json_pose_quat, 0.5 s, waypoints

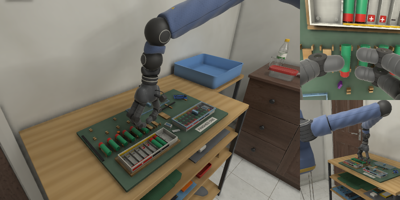R 730 -104 60, -1 15 -99, 4 99 15, 16, tips 0 -20 159, 15 18 160, -15 19 160. Base. Camera 288 308 520, 61 -61 -50, -70 -71 1
{"arm": {"position": [0.730, -0.104, 0.060], "rotation": [0.004, -0.020, -0.997, -0.076], "gripper": 0.016, "thumb": [0.000, -0.020, 0.159], "index": [0.015, 0.018, 0.160], "middle": [-0.015, 0.019, 0.160]}, "base": [0.000, 0.000, 0.000]}

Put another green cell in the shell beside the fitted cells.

{"arm": {"position": [0.747, -0.107, 0.056], "rotation": [0.000, -0.019, -0.995, -0.103], "thumb": [0.000, -0.019, 0.159], "index": [0.015, 0.019, 0.160], "middle": [-0.015, 0.018, 0.160]}, "base": [0.000, 0.000, -0.001]}
